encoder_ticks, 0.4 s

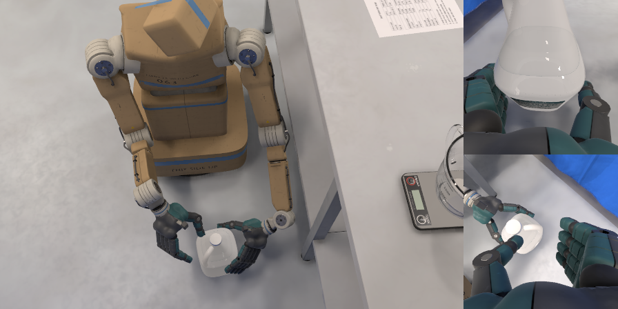R joints 44 -3 106 14 -89 60, 668 -17 315, 40 42 -82, 71 -70 -1, 75, tips 0 -52 180, 43 49 184, 14 49 184, -14 49 184, -43 49 184. L joints 47 20 45 82 -68 -17, 635 124 105, 17 -81 -55, -98 -21 0, 156, tips 0 94 180, 43 -93 183, 14 -93 183, -14 -93 183, -43 -93 183. Torso joints 6. Camera 1162 98 1852, -48 4 -88, 9 100 -1
2546,2010,3249,2207,1036,2734,75,0,-52,180,43,49,184,14,49,184,-14,49,184,-43,49,184,2580,2276,2564,2980,1278,1855,156,0,94,180,43,-93,183,14,-93,183,-14,-93,183,-43,-93,183,6

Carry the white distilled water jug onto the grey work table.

2546,2010,3250,2207,1035,2734,76,0,-52,181,43,49,184,14,49,184,-14,49,184,-43,49,184,2581,2275,2561,2979,1277,1853,128,0,60,188,43,-67,189,14,-67,189,-14,-67,189,-43,-67,189,6
